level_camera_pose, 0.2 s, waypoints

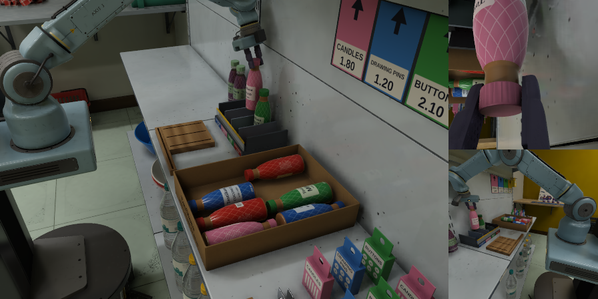R 110 396 1133, 28 92 -28, 71 0 71, 31. Camera 641, 0 54 84, 100 1 0
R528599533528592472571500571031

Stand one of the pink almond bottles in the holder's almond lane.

R528600533528592472571500571022
